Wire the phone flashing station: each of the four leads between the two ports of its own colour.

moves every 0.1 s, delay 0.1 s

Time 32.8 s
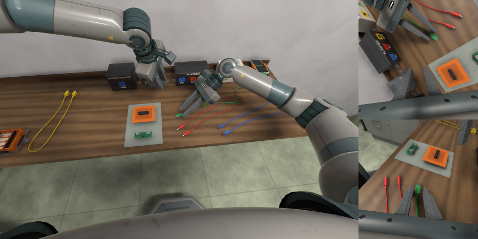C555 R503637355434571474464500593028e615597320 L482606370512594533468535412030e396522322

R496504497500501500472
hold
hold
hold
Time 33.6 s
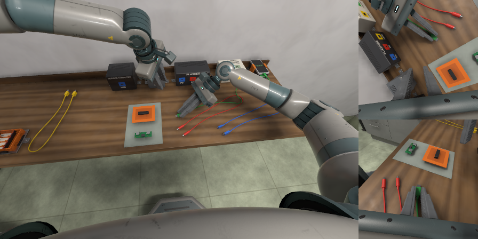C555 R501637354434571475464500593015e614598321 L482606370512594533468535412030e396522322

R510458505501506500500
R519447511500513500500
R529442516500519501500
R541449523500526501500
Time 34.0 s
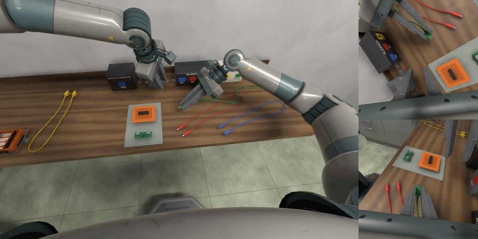C555 R505623357432571482474500596015e618592321 L482606370512594533468535412030e396522322

R550460529500532501500
R555474533500536500500
R557485534500538500500
R558493535500538500500
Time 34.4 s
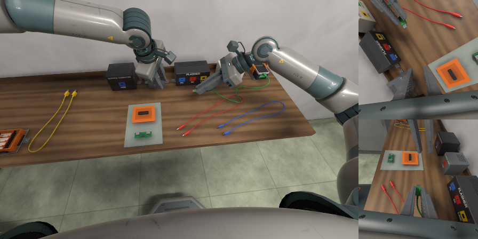C555 R522611367430571508512500599015e633583312 L482606370512594533468535412030e395522322

R558496535500538500500
R559498536500539500500
R559499535500539500500
R558499535501539500500
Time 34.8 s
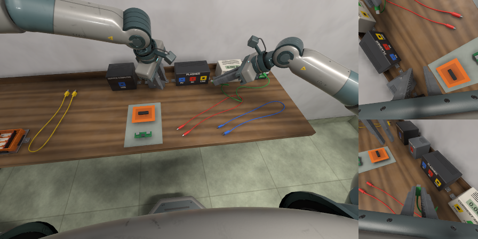C555 R543610380441571538555500584015e645578300 L482606370512594533468535412030e395522322

R558500535501539500500e508496488
R557504535501538500500e503500494
R555510533500537500500e499505499
R547517528500532500500e495511502
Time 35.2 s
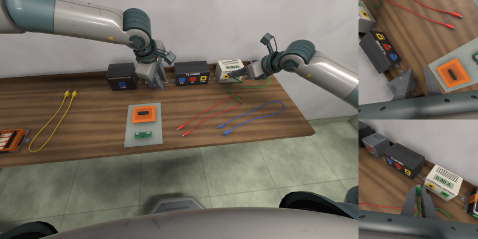C555 R563611393464571561586500551015e649576295 L482606370512594533468535412030e395522322

R538523523500526499500e493515504
R530529518500521499500e492517504
R523534514500517499500
R519532511500514500500
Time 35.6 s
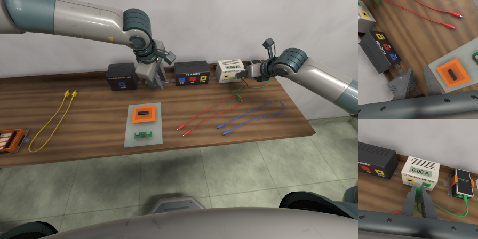C555 R576620401484571569597500523015e648580295 L482606370512594533468535412030e395522322

R514527507501510500500
R509516504501506500500
R503507501
hold
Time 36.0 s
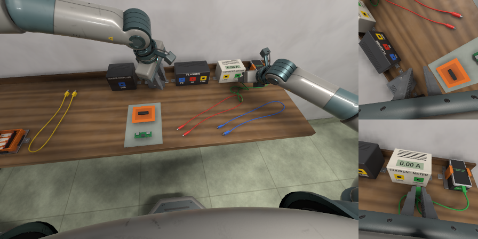C555 R581628404492570570599500512015e646585294 L482606370512594533468535412030e395522322

hold
hold
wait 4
R497498503497501499500
R496498507495501499500
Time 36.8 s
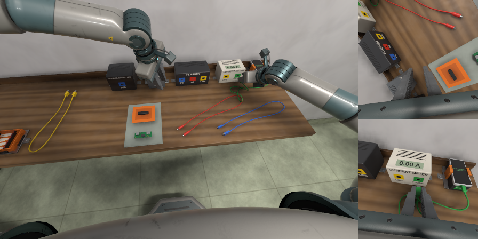C555 R581629404492571570599500511015e646586295 L482606370512594533468535412030e395522322

R495498509495501499500
R496498508
R498499506
R499498504
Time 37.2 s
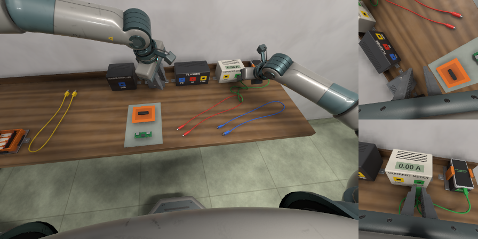C555 R580629407493574567599500510015e642586299 L482606370512594533468535412030e395522322

R499499503
R499498504
R498499505
R498499505
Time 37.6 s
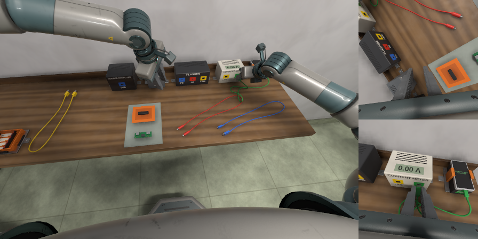C555 R580629408493574567599500510015e641586300 L482606370512594533468535412030e395522322

R498499506
R498499508
R498499509
R498499510
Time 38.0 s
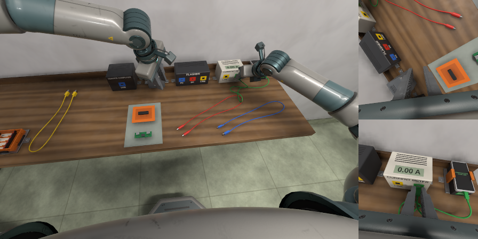C555 R580629410493575566599500510015e640587302 L482606370512594533468535412030e395522323

R498499511
R498499511
hold
R498499510
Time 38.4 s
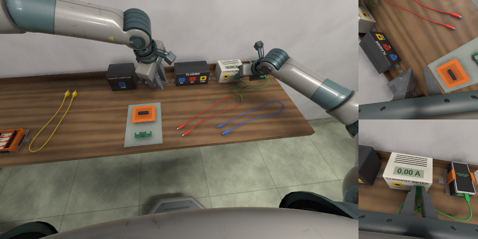C555 R579629412493576565599500511015e639587304 L482606371512594533468535412030e395522324

R499499504
R500499499
R500499497
hold
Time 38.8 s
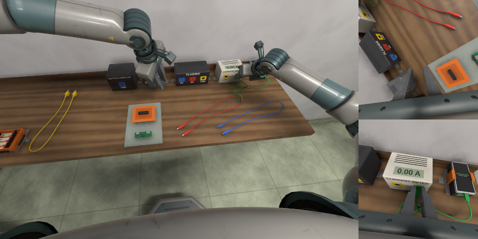C555 R580629411493575566599500510015e639587303 L482607371512594533468535412030e395522323

hold
hold
hold
hold
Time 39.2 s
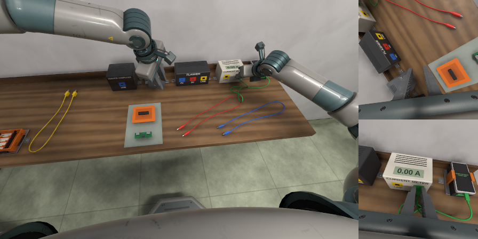C555 R580629410493574567599500510015e640587302 L482606370512594533468535412030e395522322

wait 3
R500499497
hold
hold
R500498497500500500512
hold
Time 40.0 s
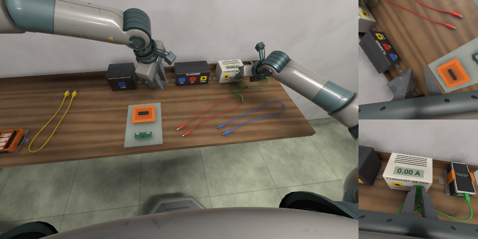C555 R580629410493574567599500510015e641587301 L482606370512594533468535412030e395522322

hold
hold
R499496497
R499490493
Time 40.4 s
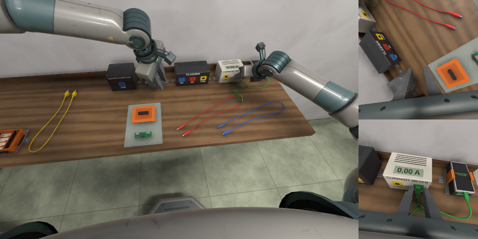C555 R580629410493574567599500510027e641587301 L482606370512594533468535412030e395522322

R500482487
R500474482500499500500
R496464478500496500518
R488452475500489500500e513474495
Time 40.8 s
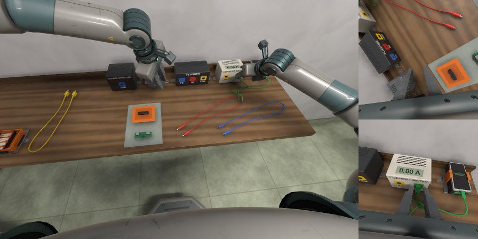C555 R580624407493574567599500510027e643585300 L482606370512594533468535412030e395522322

R477446472500480500500
R467448468500471500500
R461459465501465500500
R457471463501461500500
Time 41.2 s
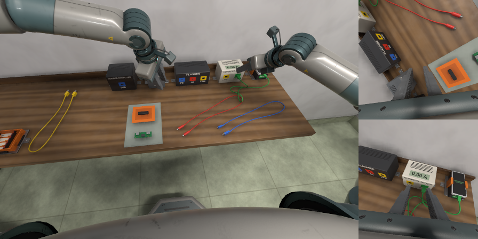C555 R574608398480574564596500530045e648575297 L482606370512594533468535412030e395522322

R457483463501459501500
R457491464500458501500
R457495465500458501500
R457497465500458501500
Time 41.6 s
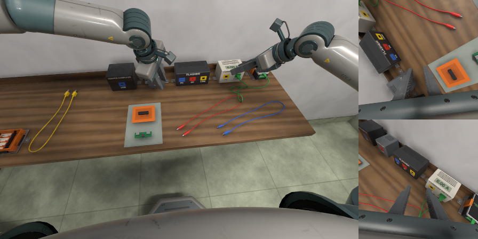C555 R560600386453573549572499569045e650571294 L482606370512594533468535412030e395522323

R456499464501458502500
R457500464501458502500
R456502463500458502500
R456504463500458501500
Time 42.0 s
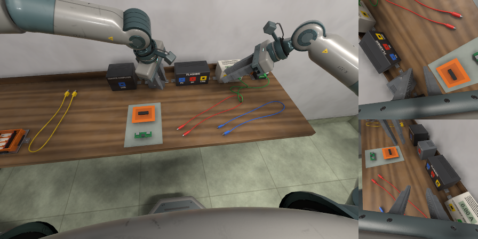C555 R545600374434572521530500595045e646574300 L482606370512594533468535412030e395522322

R454509461500458501500
R453515460500459501500
R452526459500462501500
R453539460500468500500
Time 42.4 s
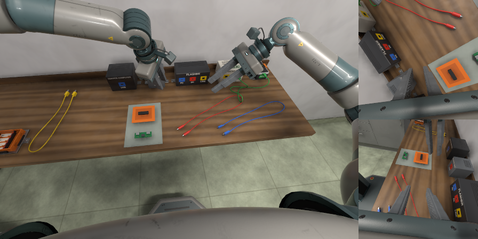C555 R528604359432571482475500597045e630582315 L482606370512594533468535412030e395522322

R457550462500475500500
R461555466500481500500
R468551471500486500500
R474542477500489500500
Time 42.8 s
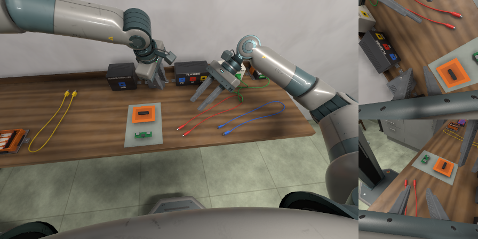C555 R515619348439571464449500586045e621591320 L482606370512594533468535412030e396522322

R483529485500493500500
R490515491e492506502
hold
R499500499
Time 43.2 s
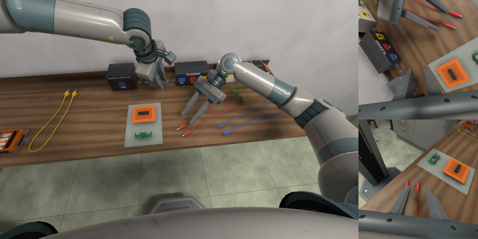C555 R508631342443571458440500580045e614598320 L482606370512594533468535412030e396522322

hold
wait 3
R500499500
hold
hold
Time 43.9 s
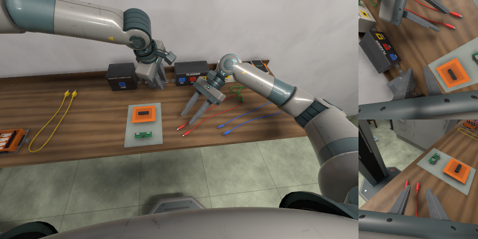C555 R508631342443571458440500580045e614597321 L482606370512594533468535412030e396522322

hold
R495505496500500500478
R490511492
R487516489500499500500
R486516488
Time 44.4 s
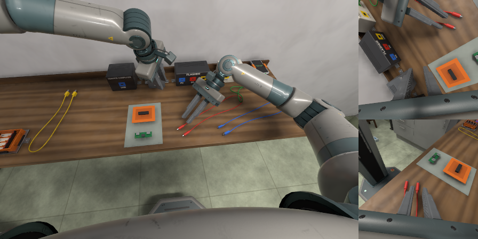C555 R507633341443571458440500580023e614598320 L482606370512594533468535412030e396522322

R488514490
R490511492
R494507494
R496503496500500500477
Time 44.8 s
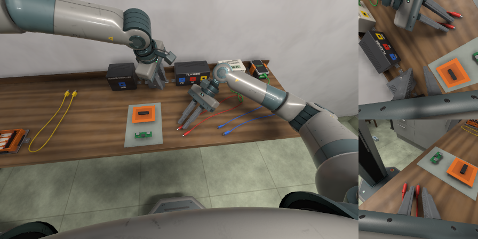C555 R502638338443571457440500580023e611602320 L482606370512594533468535412030e396522322

hold
hold
hold
R499499499
R499493499
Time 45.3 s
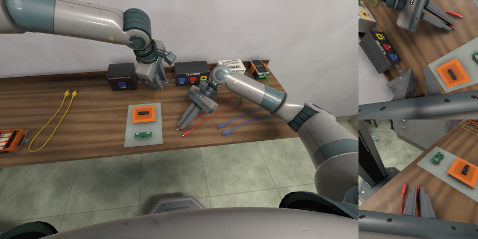C555 R502639337443570457440500580010e611602320 L482606370512594533468535412030e396522322

R500483500501501500500
R502469506501507500500
R504456513500515500500
R507446523499525500500
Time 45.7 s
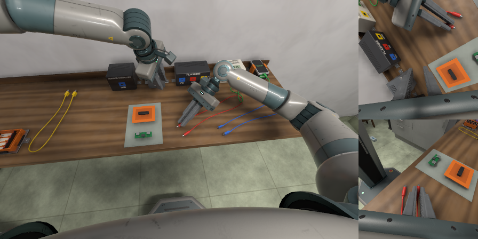C555 R502631339441571462446500584010e614598320 L482606370512594533468535412030e396522322

R509440531500533500500
R510443535500538501500
R510451535500540501500
R510462533500540501500
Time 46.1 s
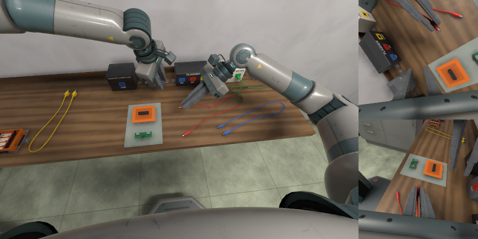C555 R505613349431571485479500598010e621591319 L482606370512594533468535412030e395522322

R509470531500540501500
R508479530500540501500
R508486528500541501500
R508491528500541500500
